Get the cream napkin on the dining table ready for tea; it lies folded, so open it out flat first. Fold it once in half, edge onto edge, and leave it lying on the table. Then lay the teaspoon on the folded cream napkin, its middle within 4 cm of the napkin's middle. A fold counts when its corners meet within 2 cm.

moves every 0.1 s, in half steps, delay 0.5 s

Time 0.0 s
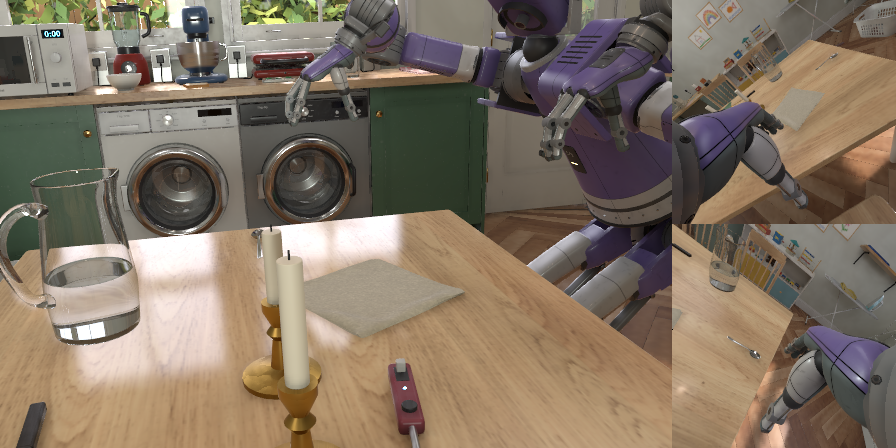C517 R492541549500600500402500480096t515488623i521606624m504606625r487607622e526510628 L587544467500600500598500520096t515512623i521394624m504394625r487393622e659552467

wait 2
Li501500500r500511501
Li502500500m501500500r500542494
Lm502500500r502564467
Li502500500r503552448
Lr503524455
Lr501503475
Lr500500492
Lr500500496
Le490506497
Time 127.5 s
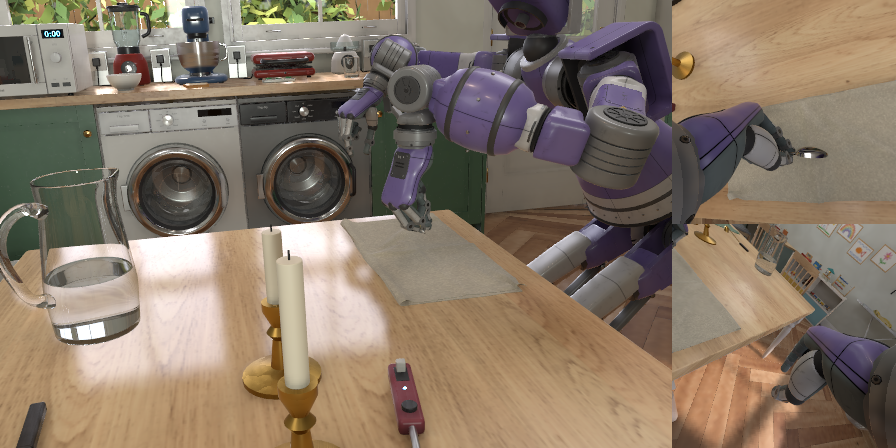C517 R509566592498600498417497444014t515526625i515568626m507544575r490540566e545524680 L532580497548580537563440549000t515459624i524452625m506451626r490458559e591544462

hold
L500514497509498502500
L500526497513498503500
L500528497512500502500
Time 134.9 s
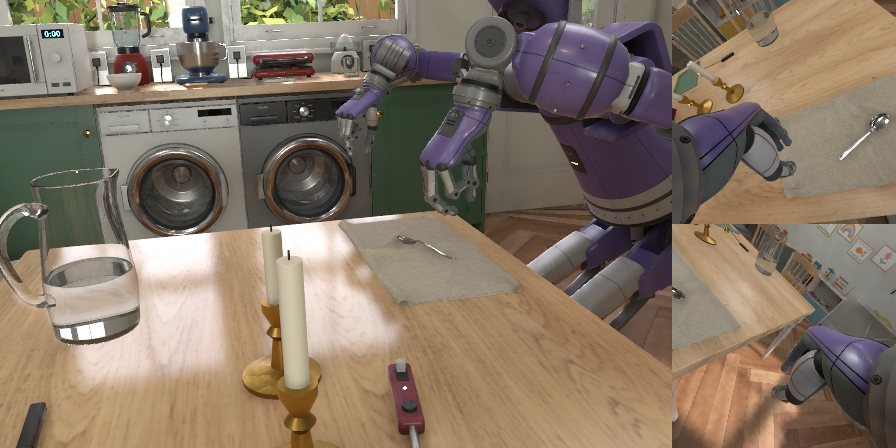C517 R509566591498600498417497444014t515526625i515568626m507544575r490540566e545524680 L545562465525596514587471539024t515473624i524434625m506434625r490460566e628529454

L529494430494506516500e535492514
L521494450495506512500
L512496473
L502500494499500502500
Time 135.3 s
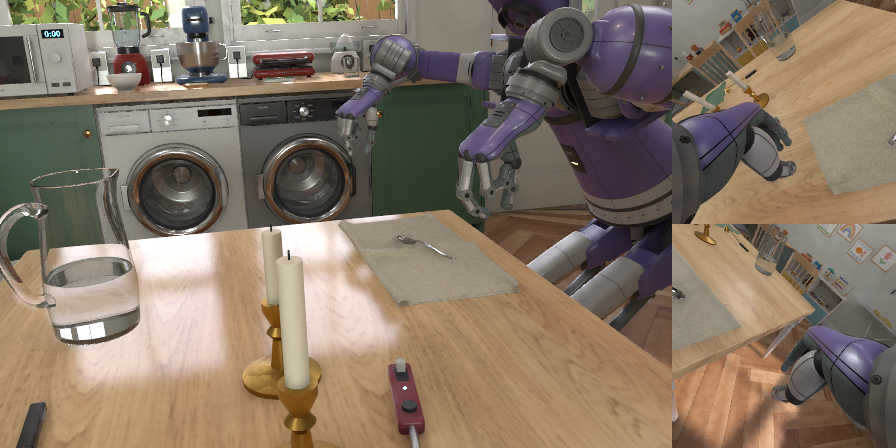C517 R509566592498600498417497444014t515526625i515568626m507544575r490540566e545524680 L553558444510599504594489533024t515473624i524434625m506434625r490460566e645521458

hold
L500500500
hold
hold
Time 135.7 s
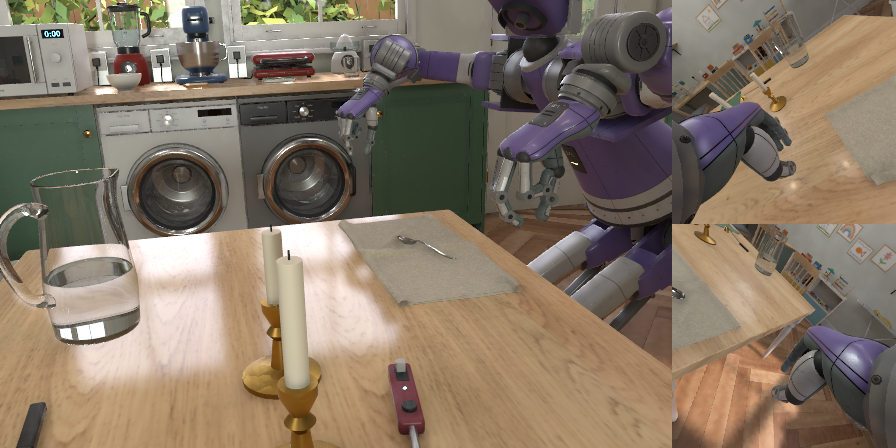C517 R509566591498600498417497444014t515526625i515568626m507544575r490540566e545524680 L558557431500600500596500529024t515473624i524434625m506434625r490460566e650520460

hold
hold
hold
hold
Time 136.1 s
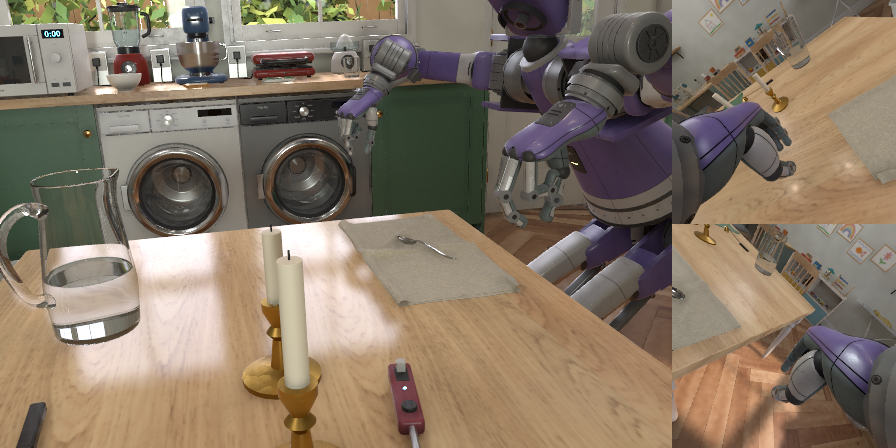C517 R509566591498600498417497444014t515526625i515568626m507544575r490540566e545524680 L558557430500600500596500529024t515473624i524434625m506434625r490460566e651520460

hold
hold
hold
hold
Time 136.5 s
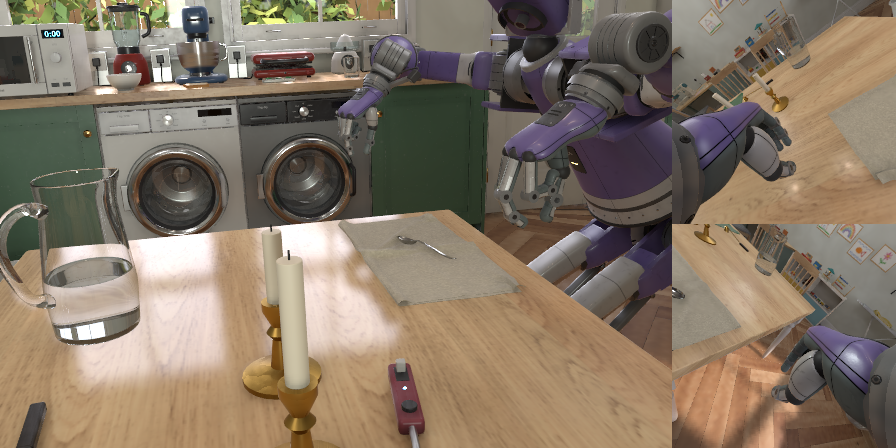C517 R509566591498600498417497444014t515526625i515568626m507544575r490540566e545524680 L558557430500600500596500529024t515473624i524434625m506434625r490460566e651520460

hold
hold
hold
hold
